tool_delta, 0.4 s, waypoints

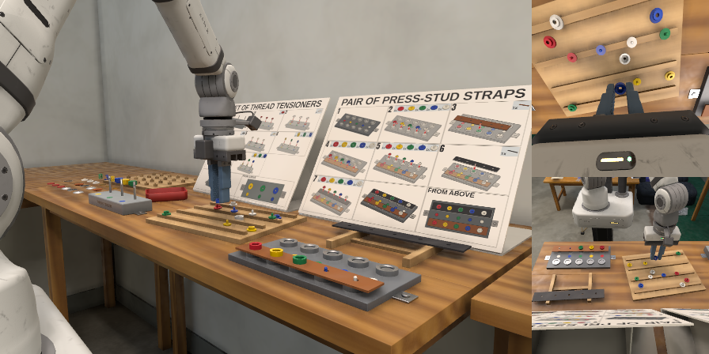R -94 149 829, 0 100 0, 68 0 -73, 18. Camera 212, 0 13 99, 100 2 0

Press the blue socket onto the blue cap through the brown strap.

R458658476500500500482
